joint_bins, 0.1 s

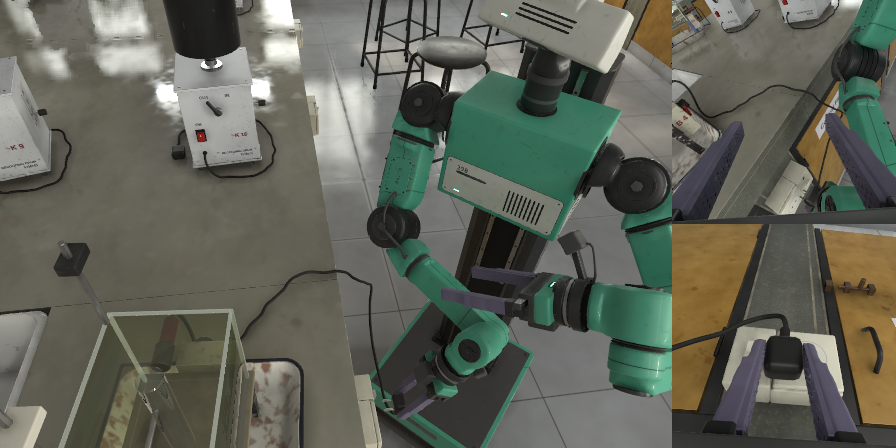R joints 37 -2 -84 74 11 -100 122, 436 17 733, 35 -37 -86, 71 70 -1, 35. L joints 32 44 -13 108 -70 85 -66, 387 57 1101, 0 -90 -43, -95 13 -27, 80. Torso joints 737. Camera 868 176 1665, -57 -43 -70, -61 79 1

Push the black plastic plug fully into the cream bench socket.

133 119 123 109 134 138 129 79 129 128 128 128 128 128 129 255 128
